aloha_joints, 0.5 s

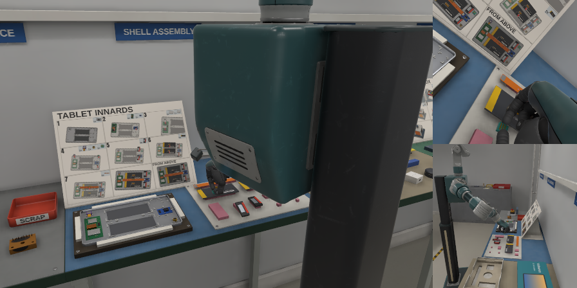R joints 63 56 -105 126 16 -77 105, 421 -165 42, -1 0 -100, 96 -27 0, 2, tips 18 33 107, 18 57 109, 6 44 66, -10 42 60, -21 40 54. Torso joints 760. Base. Camera -290 382 530, 74 -57 -35, -61 -79 0
[1.095, 0.979, -1.834, 2.200, 0.274, -1.346, 1.828, 0.02, 0.018, 0.033, 0.107, 0.018, 0.057, 0.109, 0.006, 0.044, 0.066, -0.010, 0.042, 0.060, -0.021, 0.040, 0.054, 0.760, 0.000, 0.000, 0.000]

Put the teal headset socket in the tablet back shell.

[1.149, 0.640, -1.766, 1.923, 0.423, -1.405, 1.817, 0.00, 0.018, 0.036, 0.106, 0.019, 0.053, 0.106, 0.006, 0.045, 0.066, -0.011, 0.042, 0.059, -0.021, 0.040, 0.053, 0.760, 0.000, 0.000, 0.000]
